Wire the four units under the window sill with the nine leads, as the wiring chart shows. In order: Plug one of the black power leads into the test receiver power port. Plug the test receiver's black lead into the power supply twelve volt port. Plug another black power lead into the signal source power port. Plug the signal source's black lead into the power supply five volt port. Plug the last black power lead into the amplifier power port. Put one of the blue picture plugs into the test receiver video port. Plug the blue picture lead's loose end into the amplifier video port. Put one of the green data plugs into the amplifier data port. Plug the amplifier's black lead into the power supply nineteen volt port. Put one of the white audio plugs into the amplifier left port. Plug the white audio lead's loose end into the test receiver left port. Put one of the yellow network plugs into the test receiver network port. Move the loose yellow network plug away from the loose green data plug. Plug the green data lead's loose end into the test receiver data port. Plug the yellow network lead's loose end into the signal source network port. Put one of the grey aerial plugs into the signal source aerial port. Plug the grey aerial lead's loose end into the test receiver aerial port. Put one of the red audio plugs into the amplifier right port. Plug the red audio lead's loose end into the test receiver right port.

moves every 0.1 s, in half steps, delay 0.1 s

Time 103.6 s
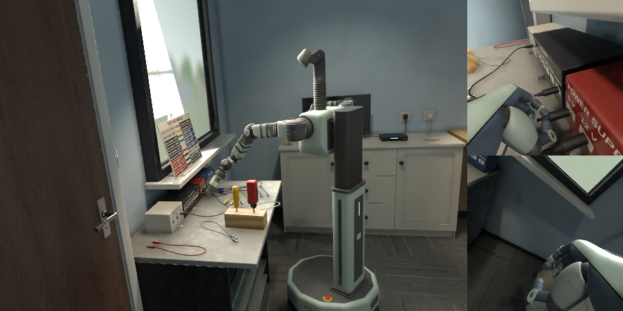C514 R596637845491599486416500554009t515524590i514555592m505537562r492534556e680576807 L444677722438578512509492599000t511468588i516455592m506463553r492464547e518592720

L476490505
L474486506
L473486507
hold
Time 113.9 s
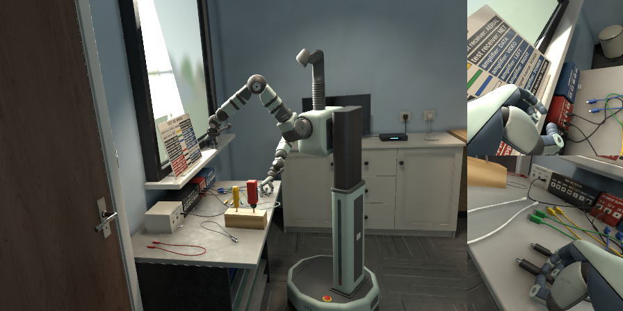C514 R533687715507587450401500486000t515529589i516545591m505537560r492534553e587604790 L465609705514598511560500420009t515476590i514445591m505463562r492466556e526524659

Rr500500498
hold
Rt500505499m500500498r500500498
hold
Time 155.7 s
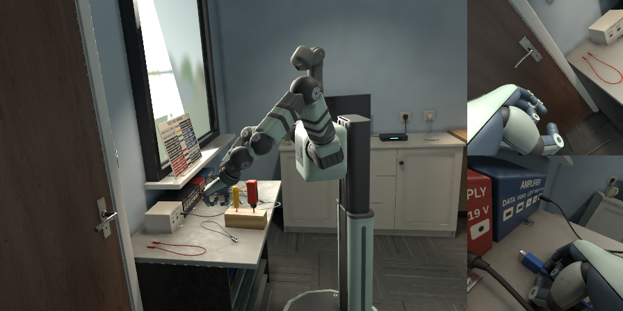C514 R461686739452587516531500595003t515528590i515551591m505537562r492534555e513591697 L479609505502598518599500486009t515476590i514445591m505463562r492466556e555524516

R502504499i501495500
Rt499501500i500495500
Rt499503501i500496500
Rt500499500i499500500
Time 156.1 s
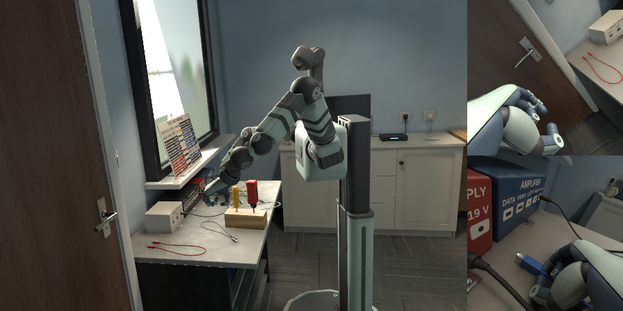C514 R461686739452586516532500595000t515529590i516546592m505537562r492534555e513592697 L479609505502598518599500486009t515476590i514445591m505463562r492466556e555524516

Rt500502499i501498499r500500499
R503504501t500504498i501495497m500500497r500500497
Rt500506498i501494497
hold
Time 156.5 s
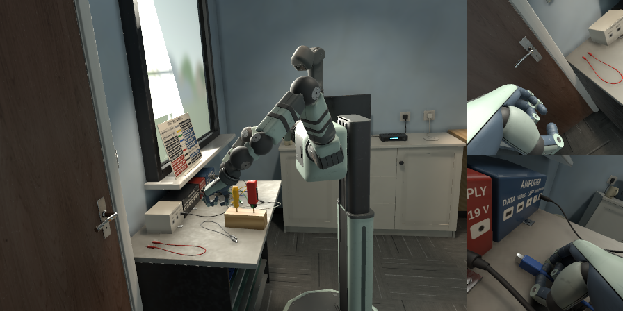C514 R461686739452586516531500595000t515530589i516545591m505537561r492534554e513592697 L479609505502598518599500486009t515476590i514445591m505463562r492466556e555524516

Rm500500497r500500498
R503500501r500500498
hold
Rm500500497r500500498
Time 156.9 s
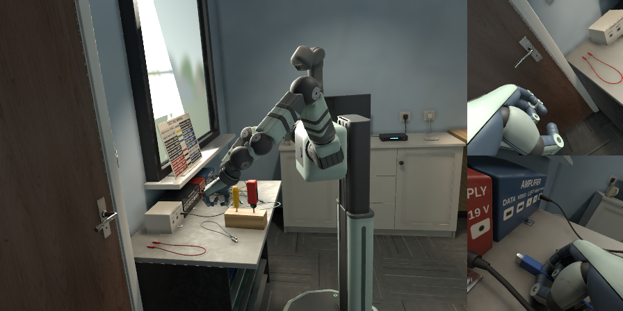C514 R461686739452587516531500595000t515531589i516544591m506537557r492534551e513591697 L479609505502598518599500486009t515476590i514445591m505463562r492466556e555524516

hold
R503498501
Rm500500498r500501498
hold
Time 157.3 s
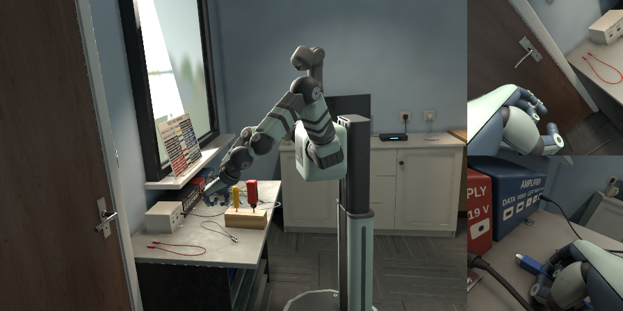C514 R461686739453587516531500595000t515531590i516544591m506537555r492534550e513591697 L479609505502598518599500486009t515476590i514445591m505463562r492466556e555524516

hold
R502500499m500501499
Rt500502499i500499499m500500501r500500501
Rt500497500i499505500m500500503r500499505
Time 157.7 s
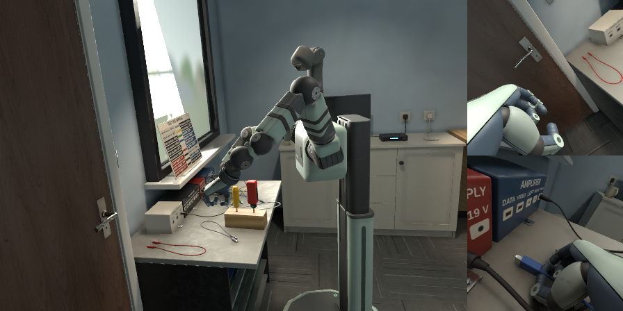C514 R461686739452587516531500595000t515531589i516544591m506537553r492535548e513591697 L479609505502598518599500486009t515476590i514445591m505463562r492466556e555524516

Rt500494501i499509501m500499508
Ri499509501m500500505r500499505
Rt499494501i499508501r500500504
Rt499496501m499500503r500500504
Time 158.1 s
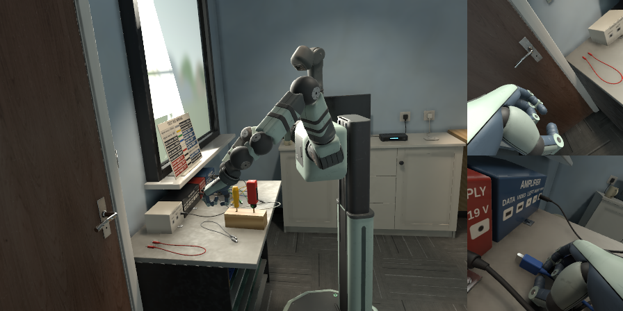C514 R461686739452587516531500595005t515527590i515552591m506537560r492534553e513591697 L479609505502598518599500486009t515476590i514445591m505463562r492466556e555524516

Rt499497501i499504500
R500500500i500501500m500500502r500500501
R499498503t500503499i500496499r500500499
R499494503t500505498i501493498m500500497r500500497
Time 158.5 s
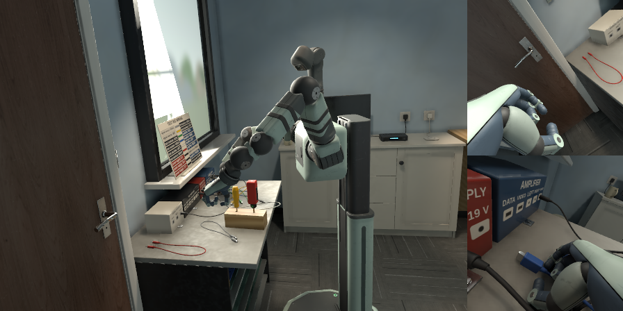C514 R461686739453587516531500595009t515524590i515556591m505536562r492534556e513591697 L479609505502598518599500486009t515476590i514445591m505463562r492466556e555524516

Rt501506498
Rr500500497
R502498499t500497502i500503502m500500502r500500502
Ri499504502m500500502
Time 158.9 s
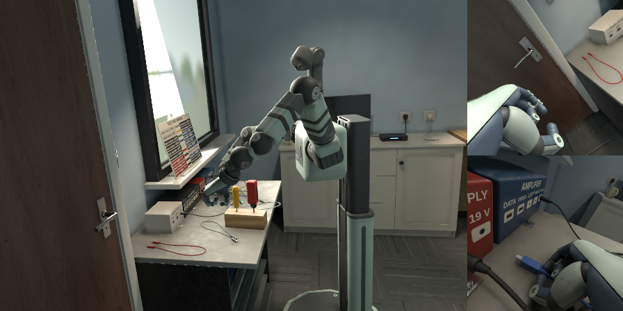C514 R461685739453587516531500595000t515530588i515550590m505536559r492534553e513591697 L479609505502598518599500486009t515476590i514445591m505463562r492466556e555524516

hold
Rm500500502
Rt500504500i501496500
Rt500506500
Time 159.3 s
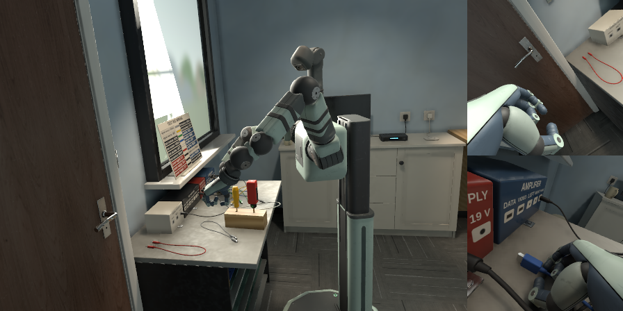C514 R461685739452587516531500595007t515526591i515554591m505536562r492534555e513591697 L479609505502598518599500486009t515476590i514445591m505463562r492466556e555524516

Rt500505500i501495500
Ri500495500
Rt500502500i500495500
Ri500499500
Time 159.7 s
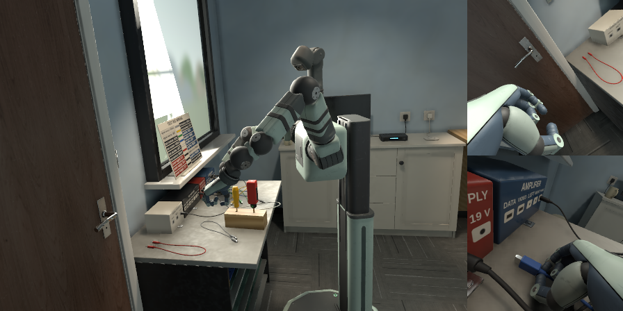C514 R461685739452587516531500595000t515531591i515548592m505536563r492534556e513591697 L479609505502598518599500486009t515476590i514445591m505463562r492466556e555524516

Rt500500499i500498499
Rt500503498i501495498m500500498r500500498
Rt500505497i501493497m500500497
Rr500500497
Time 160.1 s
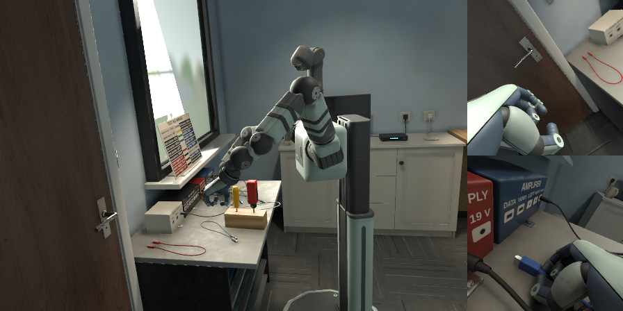C514 R461685739452587516531500595000t515531590i516546592m505536562r492534555e513591697 L479609505502598518599500486009t515476590i514445591m505463562r492466556e555524516

Rm500500497
Rm500500497r500500498
Rr500500498
Rm500500497r500500498
hold
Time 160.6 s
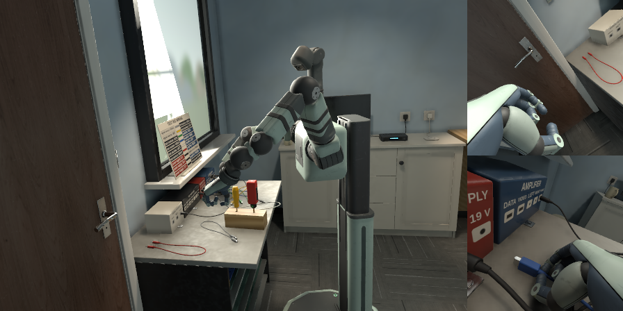C514 R461685739452587516531500595000t515531590i516546592m505536557r492534551e513591697 L479609505502598518599500486009t515476590i514445591m505463562r492466556e555524516

Rm500500497r500500498
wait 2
R502490499t501507497i502493496m500501499r500501498
R502480499t501508496i502492496
R503468501m500501499
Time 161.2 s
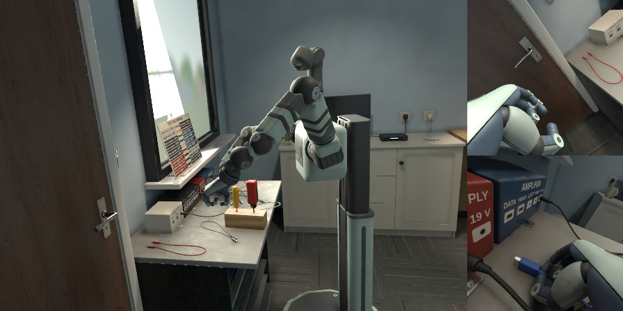C514 R461685739452587516531500595000t515532590i516546592m505536554r492534549e513590697 L479609505502598518599500486009t515476590i514445591m505463562r492466556e555524516

R503458501m500501499r500501499
R504450499
R503442497
R505430496
